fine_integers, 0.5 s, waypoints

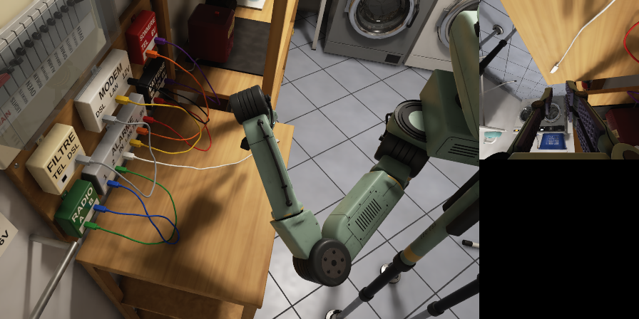R 582 -41 154, -12 -56 -82, 98 -21 0, 23. Base. Camera 540 638 873, 9 -60 -79, -97 -22 6
58221,-4053,15363,20836,16866,-6572,2301,0,0,0

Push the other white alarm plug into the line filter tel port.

56752,-9214,7085,25364,11425,-7984,2301,-3,0,0
